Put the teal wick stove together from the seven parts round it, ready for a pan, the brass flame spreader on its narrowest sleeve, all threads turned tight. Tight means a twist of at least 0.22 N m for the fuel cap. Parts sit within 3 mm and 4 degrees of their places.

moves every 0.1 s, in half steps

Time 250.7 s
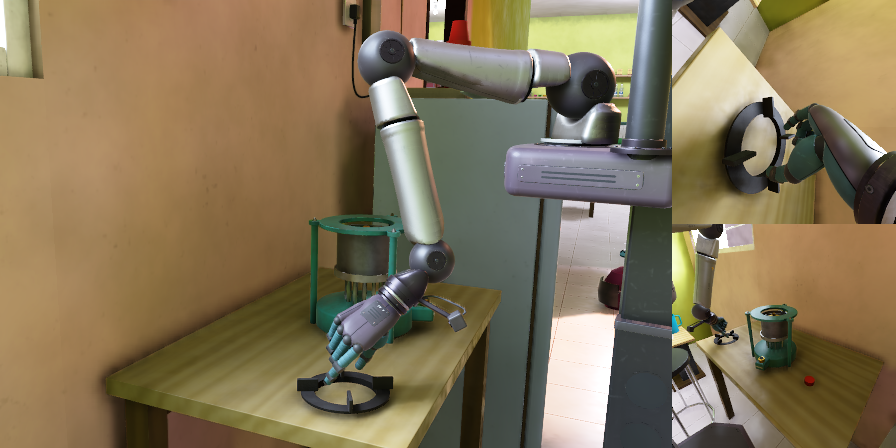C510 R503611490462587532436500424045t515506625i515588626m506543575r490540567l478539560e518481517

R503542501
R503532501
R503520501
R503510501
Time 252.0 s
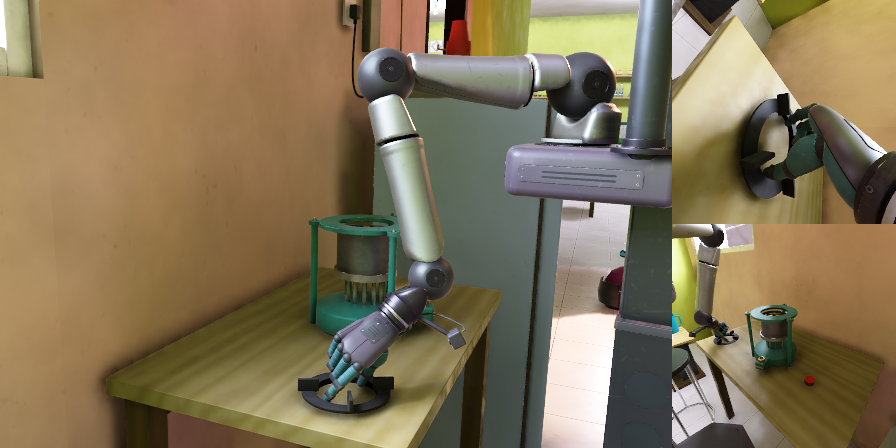C510 R503618490462587533436501424052t519503626i516596625m506543575r490540567l478539560e518487516

Rt508484496i503519494
R502504499t508489499i502519494
Rt505491500i501519494
Rt502491499i498519494
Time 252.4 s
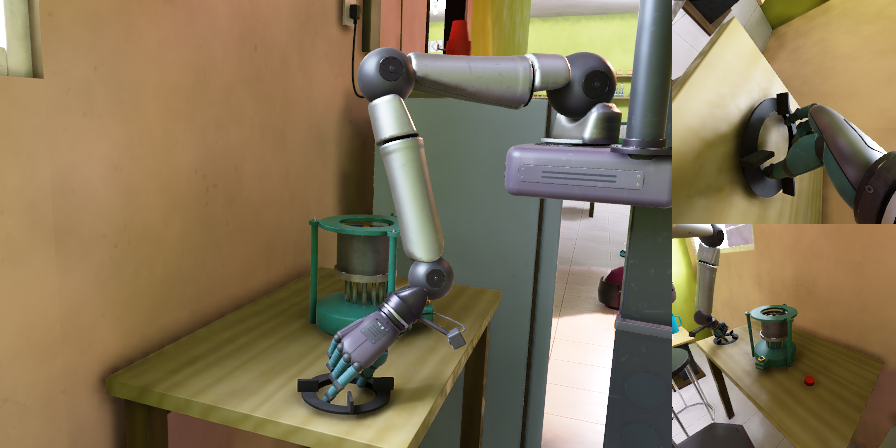C510 R503617490462587533436501424051t519504627i517597625m506543575r490540567l478539560e518487515

Rt502484496i496519493
Rt504477493i495519493
Rt506475493i496519493
hold
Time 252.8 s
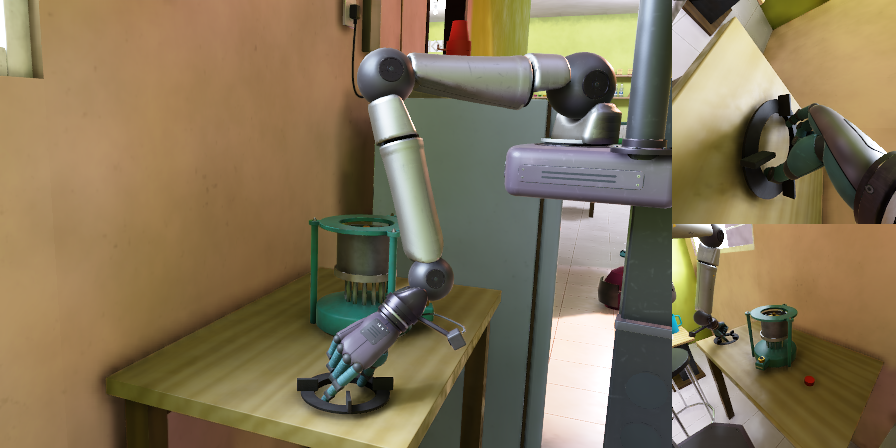C510 R503618489463587533436501424052t518502626i513596625m506543575r490540567l478539560e518487515

R502500504t504475493i500519494
R502496504t503475493i503519494
R502492504t501474493i505520495
R504486503t498474492i506519495
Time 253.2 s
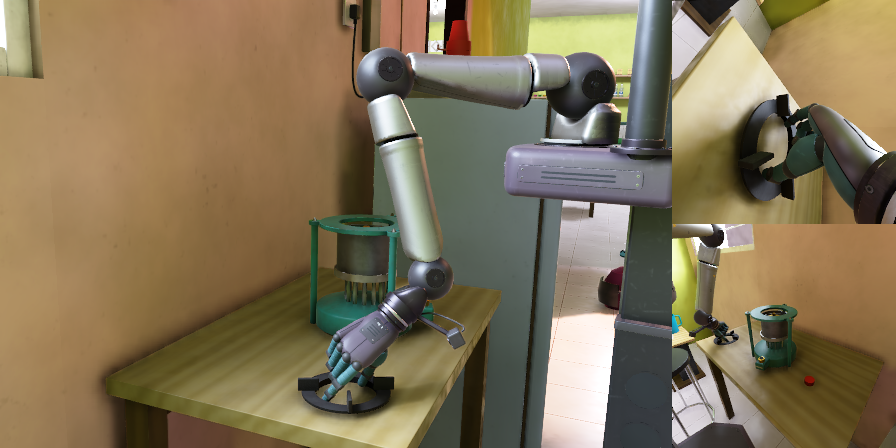C510 R503617490462587533435501424054t519500626i516594626m506543575r490540567l478539560e518487516

R503480501t495472490i505519495e500486509
R502476499
R502474499
R502476499
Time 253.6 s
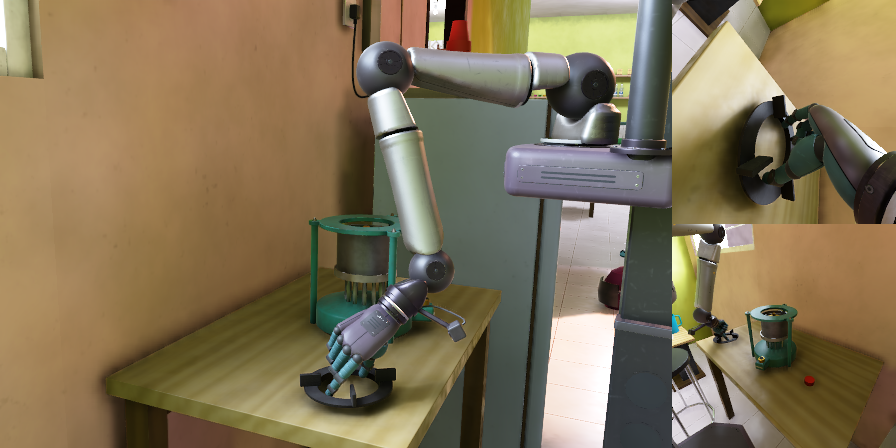C510 R503614490462587532436500424056t517496625i520590627m506543575r490540567l478539560e518485517

R503480501
R502486499
hold
hold
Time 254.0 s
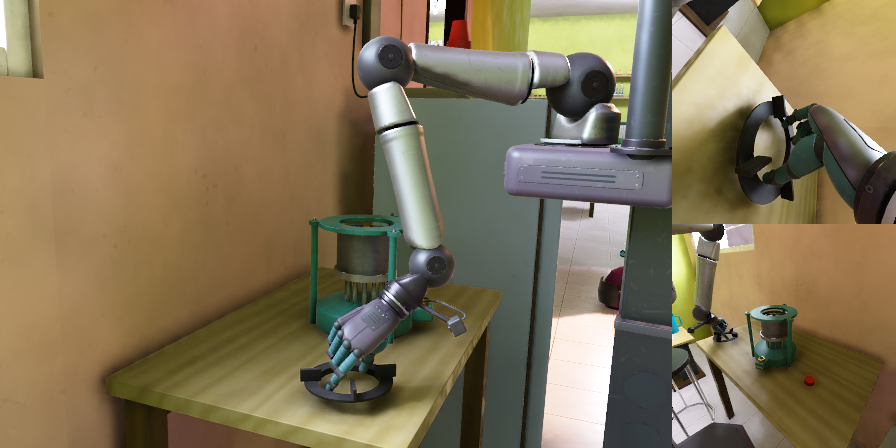C510 R503612490462587532436500424056t517496625i520590627m506543575r490540567l478539560e518482517

hold
R503480501
R504460503
R502436504
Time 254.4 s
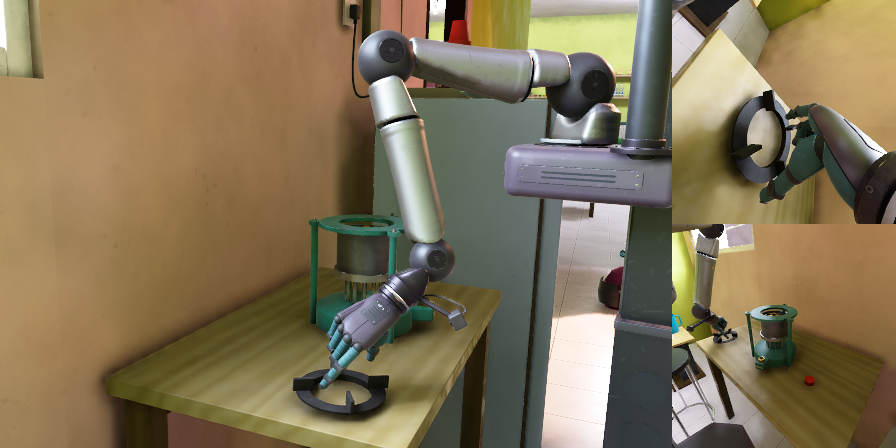C510 R503608490462587532436500424087t515475617i521611621m506543575r490540567l478539560e518480517

R503422507t494513505i499516492
R503404516500502500500t494516507i501515492
R505392524500504500500i503512492
R506384537500506500500i504508494e536382538
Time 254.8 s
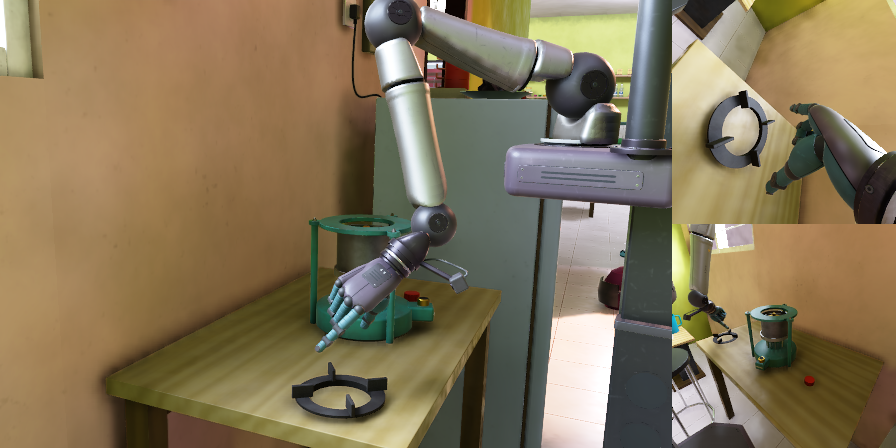C510 R503592492462587533435500424080t509489623i522626614m506543575r490540567l478539560e521465519

R510384549498506501500t499501500i503507494e546382545
R509388562499506503500e553384555
R511394570499506503500i502507494e561388555
R512400581501506502500i501507494e570394560
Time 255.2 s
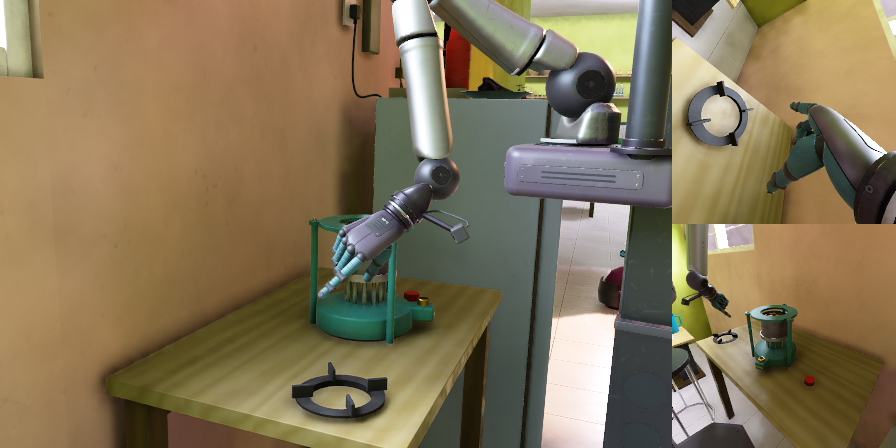C510 R504574502463587533432499427082t508490623i525630611m506543575r490540567l478539560e530445528

R515408588500506500500i501507494
R515416597500506500500i501507494
R515424601498506501500i501506494
R516432608498506501500i501506493
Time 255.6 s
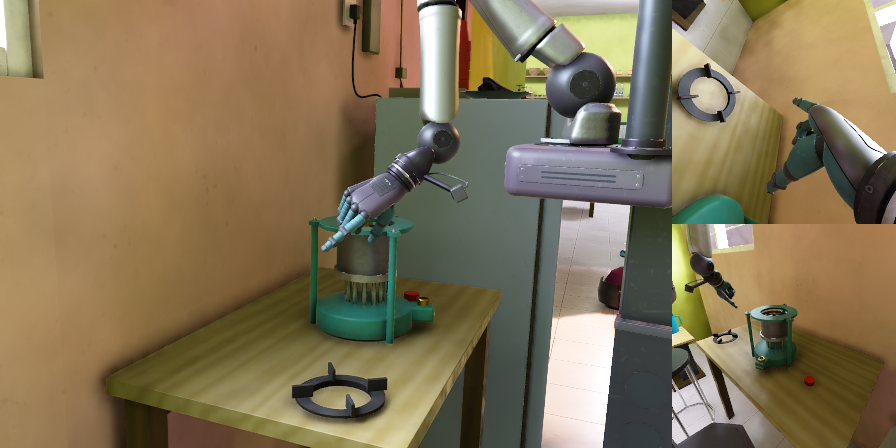C510 R506560518463587534430498429086t508490623i526638603m506543575r490540567l478539560e543429539

R516440612500506500500i500503496
R517446616500506500500
R518452618500506500500
R520460621498506501500
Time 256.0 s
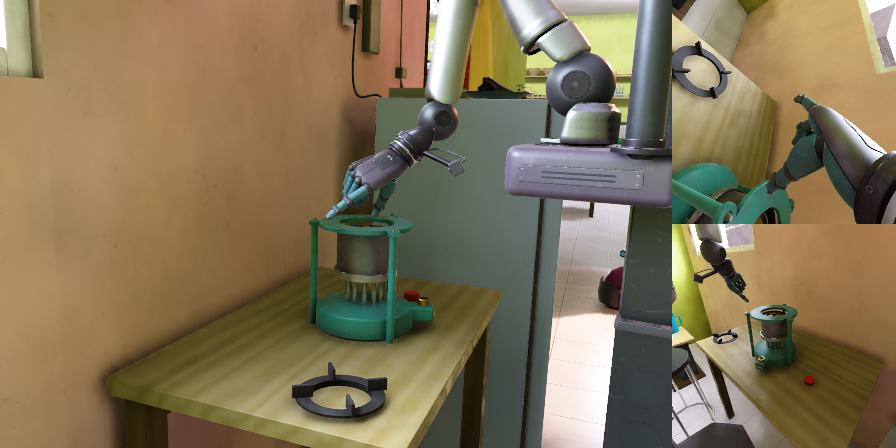C510 R509551538464587535427498431087t508490623i526640600m506543575r490540567l478539560e559420550

R519466624499506503500
R518474627499506503500
R519480624501506502500
R517490620500506500500
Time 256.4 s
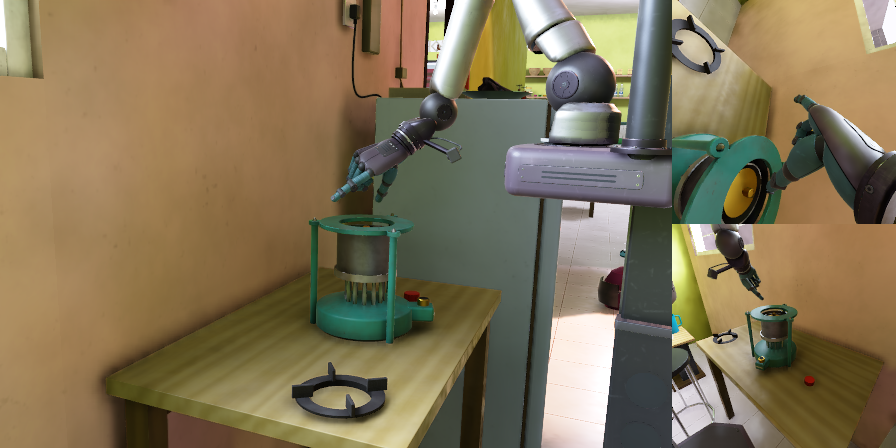C510 R511546559465586536425497434087t508490623i526640600m506543575r490540567l478539560e573417561

R518500613500506500500
R515510597e536520556
R513518578e524524551
R509520551500502500500e510524540
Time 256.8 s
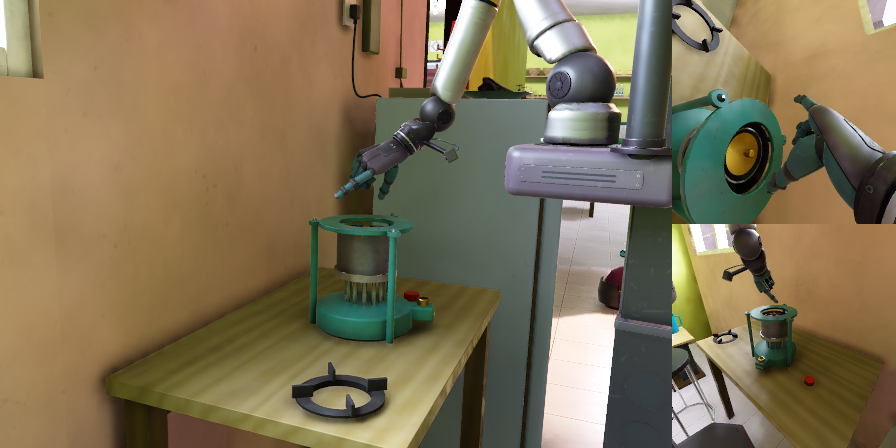C510 R514548575466587536424497436087t508490623i526640600m506543575r490540567l478539560e579419570

R506520531
R504514514
R503510505
hold
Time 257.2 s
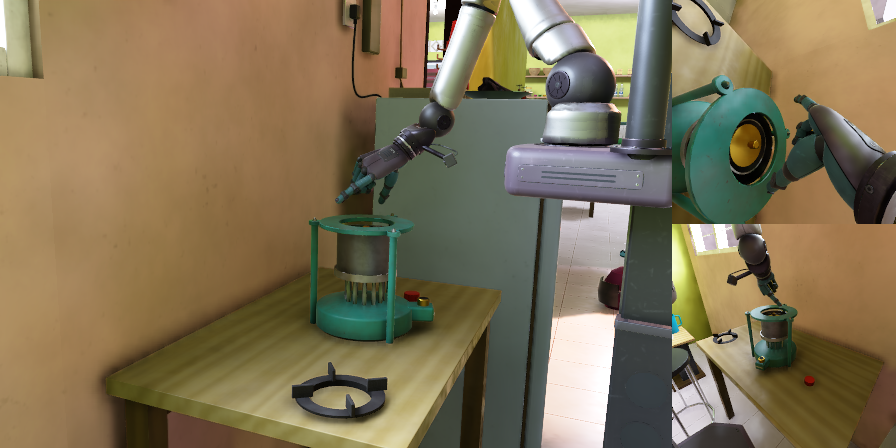C510 R514551578466587536423497436087t508490623i526640600m506543575r490540567l478539560e579422574

hold
hold
R500486491t507503502i495484514
R500474480t507510502i489451525
R497470461
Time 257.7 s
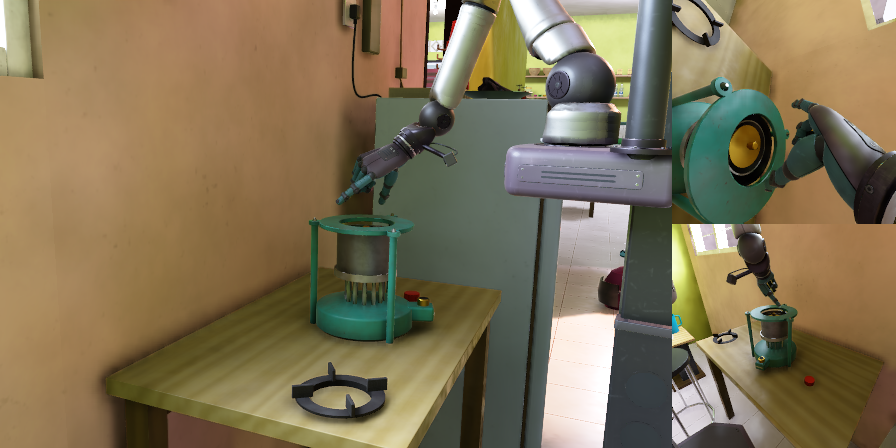C510 R514549577466587537423497436075t513493624i520622615m506543575r490540567l478539560e580421573

R495478443501498502500t502511500
R490492418500494500500t500507500i499488502
R488506400500492500500t501509501i501486501m500500499r500500498l501500499
R487518384502490499500t500502500i500497500r500500499
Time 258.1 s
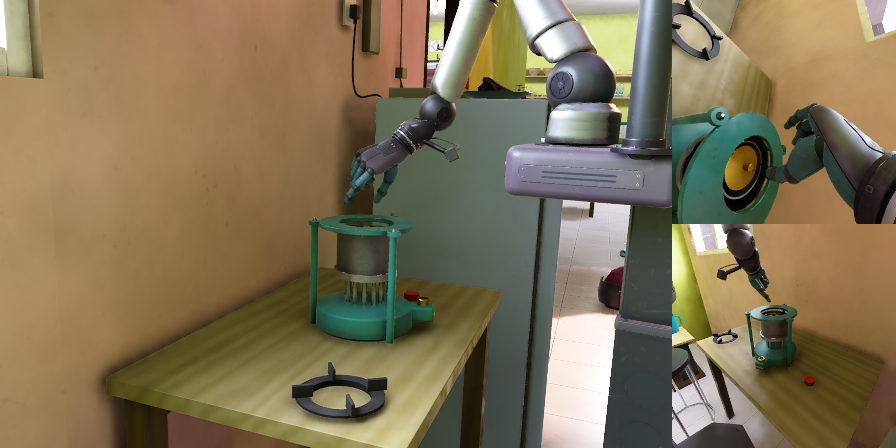C510 R512547565465587536425497434046t515505625i515587626m506543575r490540566l479539560e576418567

R486528378502490499500t501515499i501488500m500500498r500500498l500500498
R486538376502490499500t500498499i500505499m500500501r500500501l500500501
R487544375502488499500i500504500m500500501r500500501l500500501
R487550380502488499500
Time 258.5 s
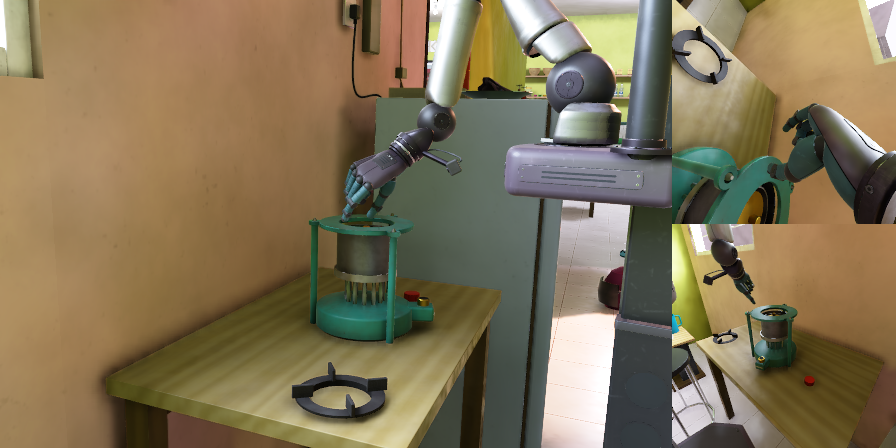C510 R509553544463586534429498430041t515508624i515586625m506543574r490540566l479539560e562422559

R488552382502488499500t500497500
R489558383500490500500
R487560384500488500500
R488566386500488500500
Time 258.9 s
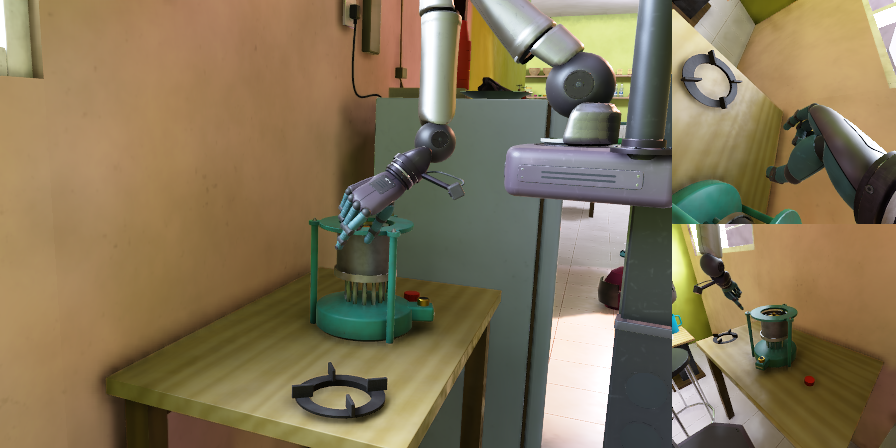C510 R506563524462586532433498425046t515505624i515588626m506544575r490540566l479539560e545431549

R488568391502488499500
R491574393502488499500e421584431
R491578396502488499500
R490582400500488500500
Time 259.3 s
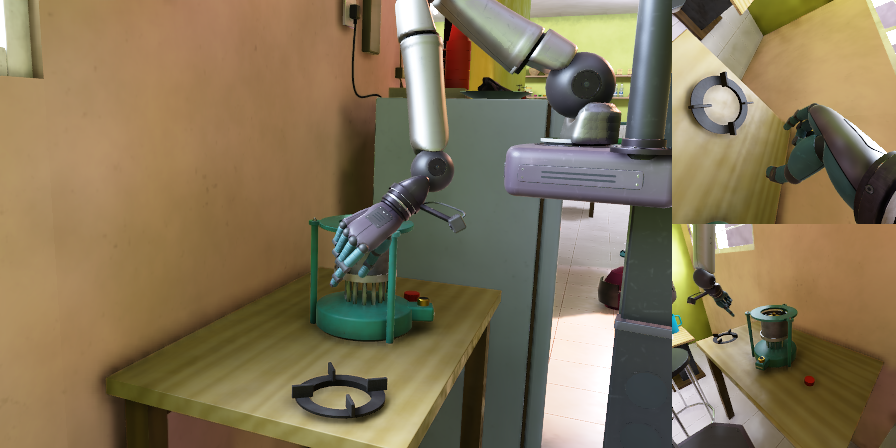C510 R504575506460586531439500421046t515505624i515588626m506544575r490540566l479539560e531444537

R491588407500488500500
R492594418500490500500
R494600427500490500500
R496596444500492500500
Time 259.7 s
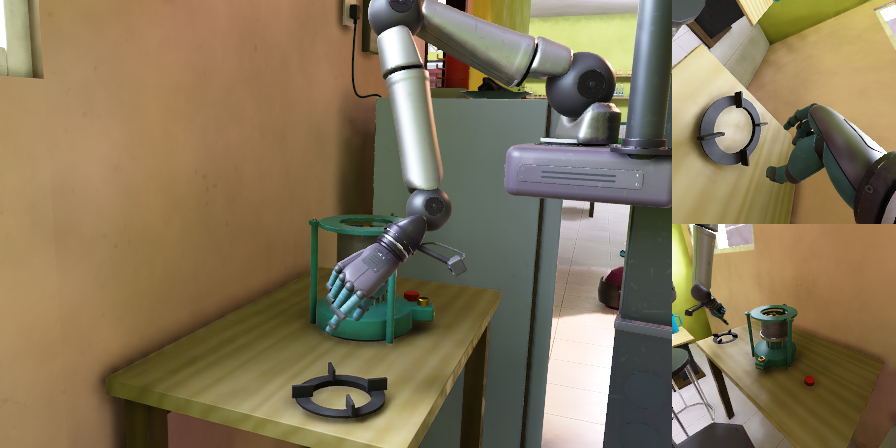C510 R502591491459586528444500417046t515505624i515588626m506544575r490540566l479539560e522461526

R499586461500492500500
R500566478e485570483
R502546490500496500500e491550495
R503526496
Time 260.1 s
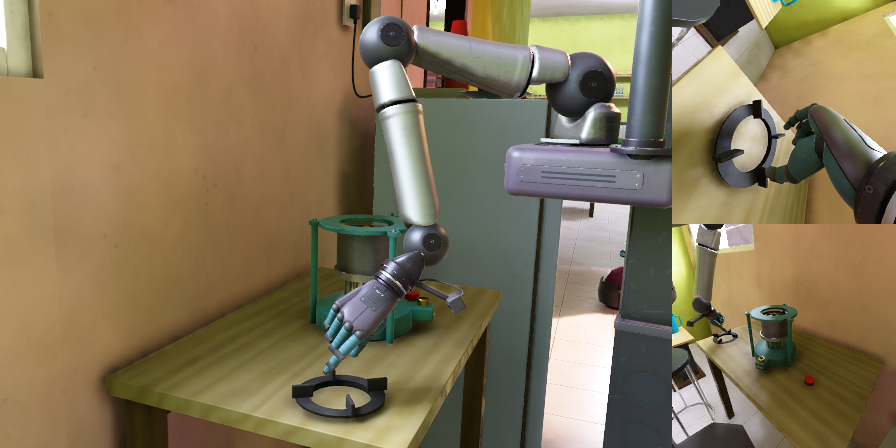C510 R501604486458586527447501415046t515505624i515588626m506544575r490540566l479539560e519474521

R502514499
hold
hold
hold
hold
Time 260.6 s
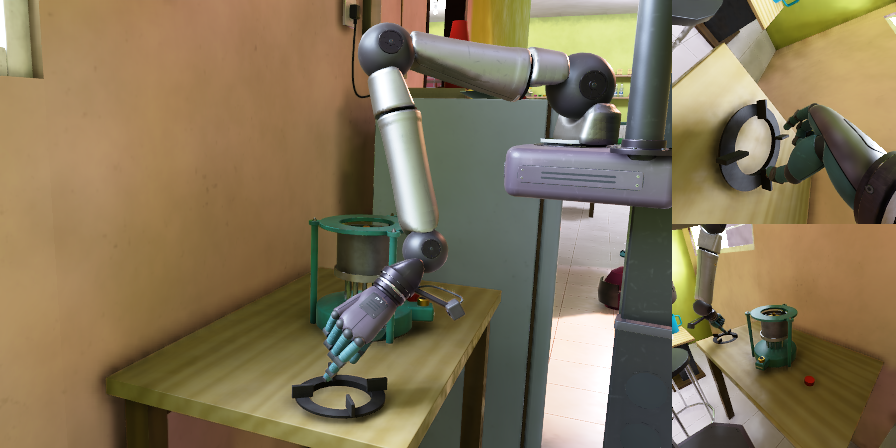C510 R501606485458587527447501415046t515505624i515588626m506544575r490540566l479539560e519476521

R503512501
R503528501
R503542501
R503546501
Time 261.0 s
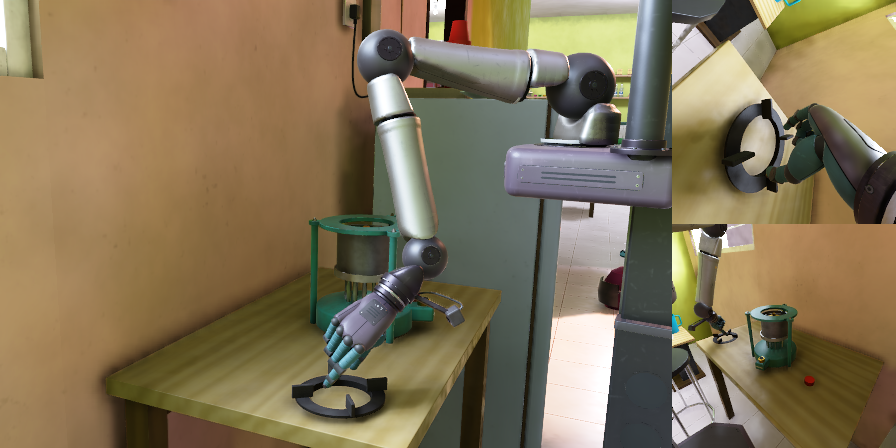C510 R501610485458587527447501415046t515505624i515588626m506544575r490540566l479539560e518480521

R503542501
R501536502
R501526502
R503520501
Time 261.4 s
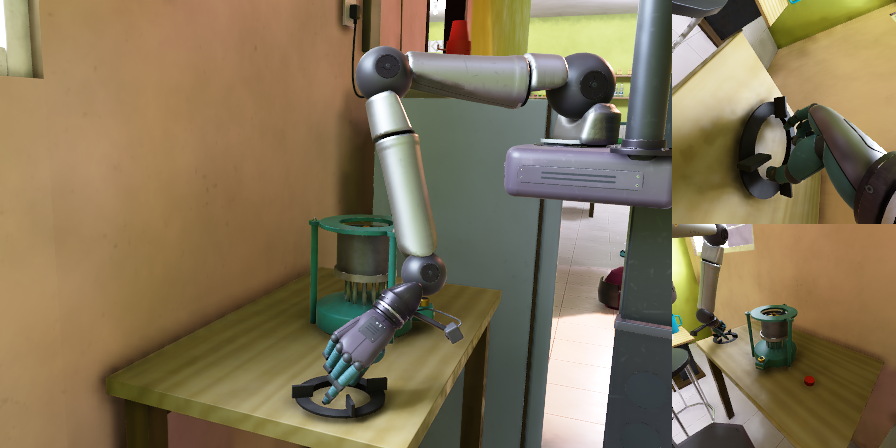C510 R501616485458587527447501415046t515505624i515588626m506544575r490540566l479539560e518487520

R503512501
R503508501
hold
hold
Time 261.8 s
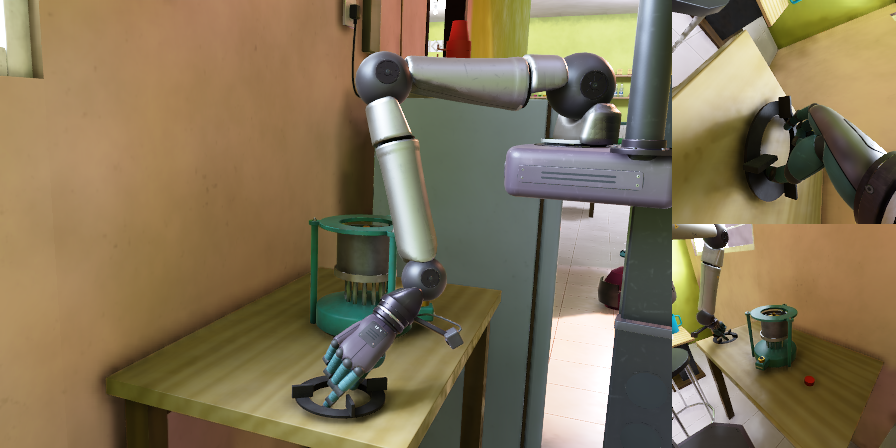C510 R501618485457586527447500415045t515505624i515588626m506544575r490540566l479539560e518489520

Rt500493500i500508500
Rt500480498i501521497
Rt500478496i501522495
Rt501479494i502521493
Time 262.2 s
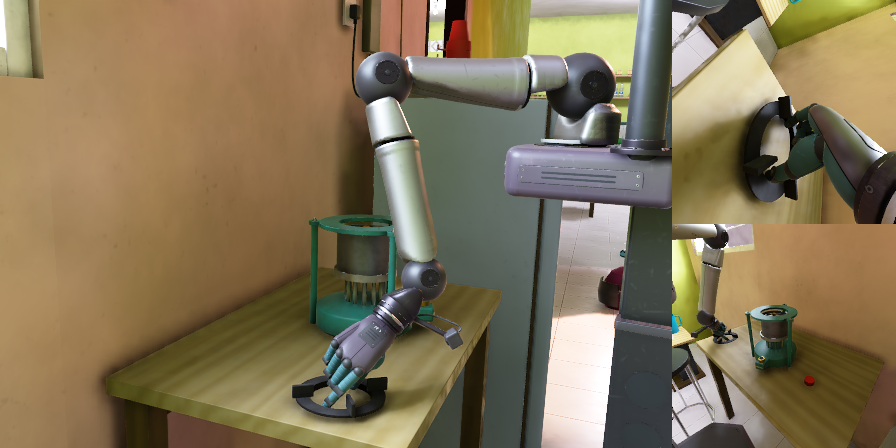C510 R501618485457586527447500415053t515501626i515594626m506544575r490540566l479539560e518489520

Rt501476492
Rt502475491
Rt501475492
Rt503475492
Rt503475492i501521494
Rt504474492
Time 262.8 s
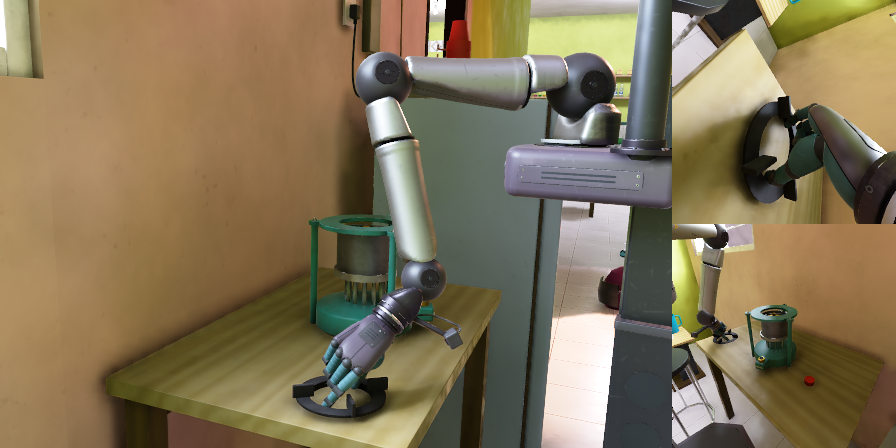C510 R501618485457586526447500415054t516499625i516592626m506544575r490540566l479539560e518489520

Ri501520495
Rt505474491
Rt502474491i501520495
Rt501474490
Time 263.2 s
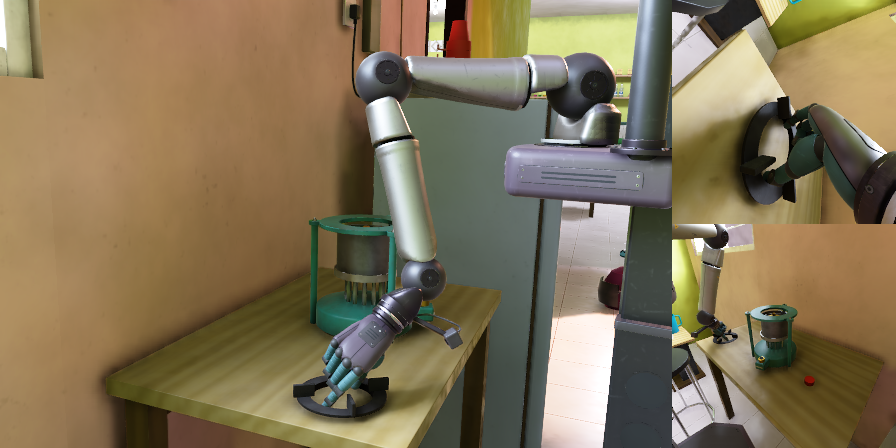C510 R501618485457586526448500415054t517498625i516591626m506544575r490540566l479539560e518488520

Rt502473490
Rt501473490
Rt498473490
Rt498473489
Rt500472489i502522495
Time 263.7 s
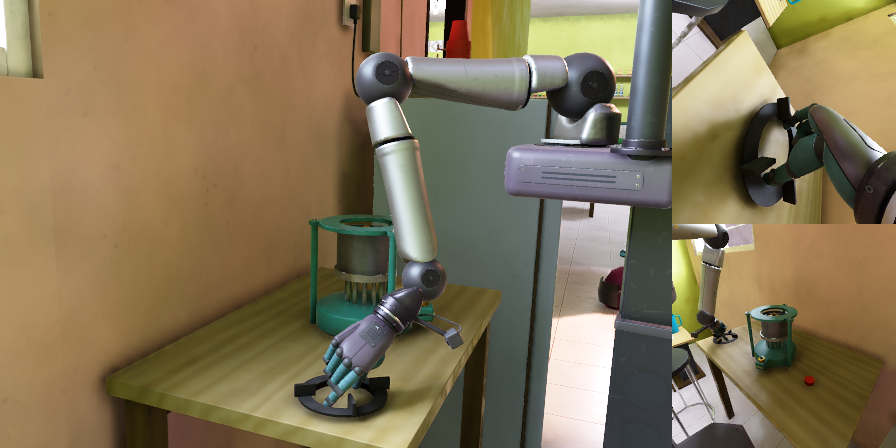C510 R501618485457586526447499415056t517495625i516588626m506544575r490540566l479539560e518489521

Rt501472488
Rt501472488
Rt499472487i502525494
Rt500472487
Rt498472486i502527493
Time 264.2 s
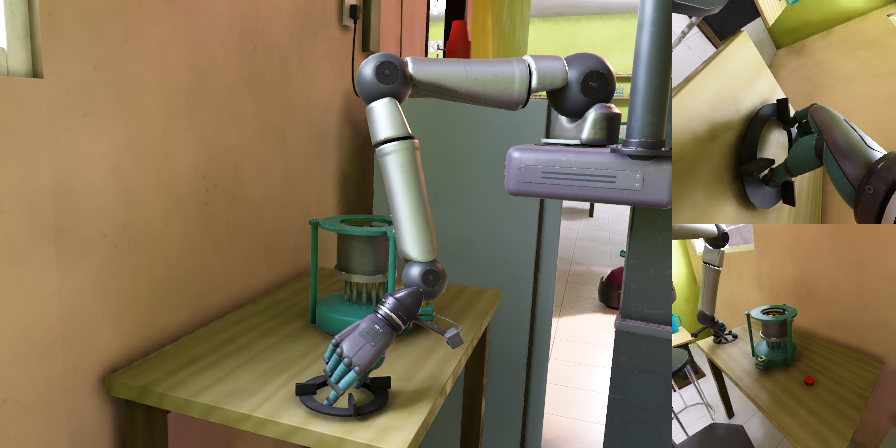C510 R501618485457586526447499415057t518493625i516586627m506544575r490540566l479539560e518489521

Rt498471486
Ri502528493
Rt498472486
hold
Rt497473487i502529493
hold
